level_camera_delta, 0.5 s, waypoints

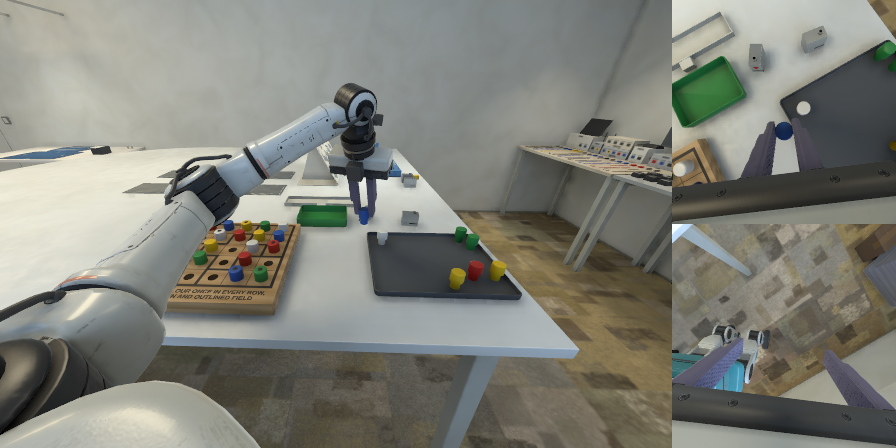R 422 101 -146, 0 100 0, 71 0 -70, 128. L 73 260 574, 15 93 32, 91 -1 -40, 26. Base. Head 45 28. Camera 376, 0 46 89, 100 0 0

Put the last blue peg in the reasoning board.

R500500500 L310501439498474501491
